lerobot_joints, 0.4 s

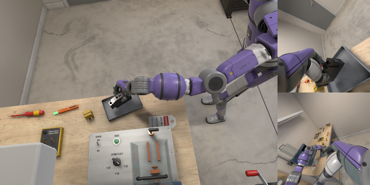R joints 88 61 -23 133 -81 72 -81, 368 -82 408, -11 88 -46, 98 2 -19, 96, tips 15 -12 123, 21 106 124, 4 106 125, -13 107 122. L joints 88 25 -39 42 67 -59 -79, 735 251 93, 47 24 -85, -39 92 4, 19, tips 16 -27 125, 21 -62 126, 5 -60 125, -12 -58 121. Torso joints 473. Camera 577 710 978, 7 -47 -88, -99 7 -11
{"right_j1.pos": 88.3, "right_j2.pos": 60.9, "right_j3.pos": -22.8, "right_j4.pos": 132.9, "right_j5.pos": -81.2, "right_j6.pos": 72.3, "right_j7.pos": -81.3, "right_grip.pos": 100, "right_thumb_x.pos": 14.9, "right_thumb_y.pos": -12.0, "right_thumb_z.pos": 123.1, "right_index_x.pos": 21.1, "right_index_y.pos": 105.6, "right_index_z.pos": 124.2, "right_middle_x.pos": 3.9, "right_middle_y.pos": 106.3, "right_middle_z.pos": 125.3, "right_ring_x.pos": -12.6, "right_ring_y.pos": 106.7, "right_ring_z.pos": 121.6, "left_j1.pos": 87.6, "left_j2.pos": 24.7, "left_j3.pos": -38.6, "left_j4.pos": 42.4, "left_j5.pos": 67.2, "left_j6.pos": -58.8, "left_j7.pos": -79.1, "left_grip.pos": 19, "left_thumb_x.pos": 15.6, "left_thumb_y.pos": -27.3, "left_thumb_z.pos": 124.7, "left_index_x.pos": 21.3, "left_index_y.pos": -61.7, "left_index_z.pos": 125.6, "left_middle_x.pos": 4.6, "left_middle_y.pos": -60.0, "left_middle_z.pos": 125.3, "left_ring_x.pos": -12.2, "left_ring_y.pos": -57.9, "left_ring_z.pos": 121.4, "t1.pos": 473.0}

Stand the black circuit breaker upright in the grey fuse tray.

{"right_j1.pos": 88.3, "right_j2.pos": 61.0, "right_j3.pos": -22.8, "right_j4.pos": 132.9, "right_j5.pos": -81.2, "right_j6.pos": 72.3, "right_j7.pos": -81.3, "right_grip.pos": 100, "right_thumb_x.pos": 14.9, "right_thumb_y.pos": -12.0, "right_thumb_z.pos": 123.1, "right_index_x.pos": 21.1, "right_index_y.pos": 105.6, "right_index_z.pos": 124.3, "right_middle_x.pos": 3.9, "right_middle_y.pos": 106.3, "right_middle_z.pos": 125.3, "right_ring_x.pos": -12.6, "right_ring_y.pos": 106.7, "right_ring_z.pos": 121.6, "left_j1.pos": 86.2, "left_j2.pos": 23.7, "left_j3.pos": -38.2, "left_j4.pos": 40.1, "left_j5.pos": 67.5, "left_j6.pos": -56.5, "left_j7.pos": -81.4, "left_grip.pos": 4, "left_thumb_x.pos": 15.8, "left_thumb_y.pos": -59.7, "left_thumb_z.pos": 112.6, "left_index_x.pos": 20.0, "left_index_y.pos": -43.7, "left_index_z.pos": 118.6, "left_middle_x.pos": 4.9, "left_middle_y.pos": -49.4, "left_middle_z.pos": 120.5, "left_ring_x.pos": -11.7, "left_ring_y.pos": -53.0, "left_ring_z.pos": 119.5, "t1.pos": 473.0}
